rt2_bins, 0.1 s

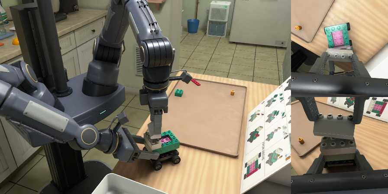R 512 -12 57, 34 80 -49, 92 -39 0, 63. L 519 6 146, -1 0 -100, 78 -62 -1, 56. Base. Camera 936 -464 609, -60 62 -51, 72 69 -1

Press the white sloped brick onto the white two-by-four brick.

0 128 128 128 128 128 128 132 128 127 128 128 128 143 148 128 128 128
